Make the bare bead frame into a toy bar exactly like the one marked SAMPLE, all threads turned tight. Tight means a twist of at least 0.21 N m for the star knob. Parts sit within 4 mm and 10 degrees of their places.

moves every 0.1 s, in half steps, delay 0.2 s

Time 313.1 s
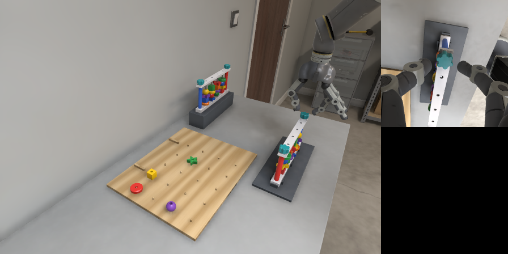C531 R610601455500600501588500453045t500465676i530622659m500533678r470622659e614483369

R508426468512498493500i500501499
R511430459512500493500
R509440463511500494500
R506454475506500495500r500501500
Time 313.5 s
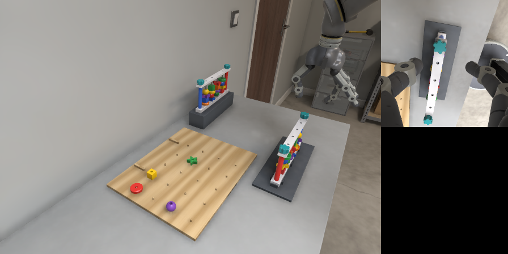C531 R612586449504600508589500454068t500453676i530624657m500545678r470624657e617475357

R504470489502500496500
R503488498500500497500
hold
hold
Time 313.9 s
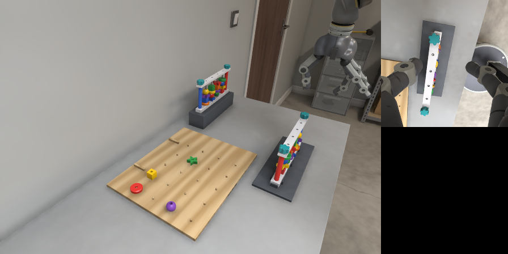C531 R613577445507599513589500454069t500453676i530625657m500545678r470625656e623469346

hold
hold
hold
hold
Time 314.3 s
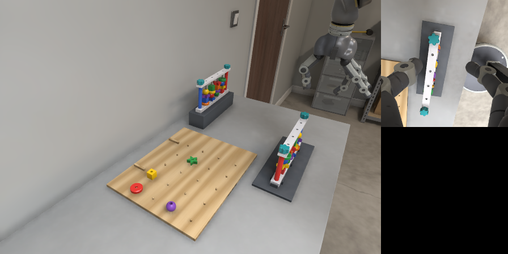C531 R613577445507599513589500454069t500452676i530625657m500545678r470625657e623469346

hold
hold
hold
hold
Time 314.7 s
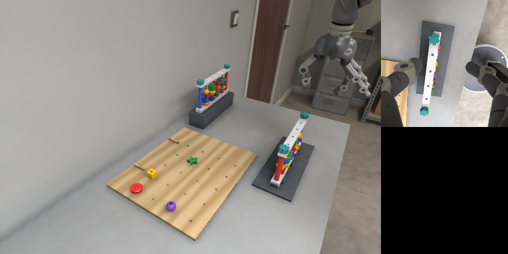C531 R613577445507599513589500454069t500452676i530625657m500545678r470625657e623469346

done
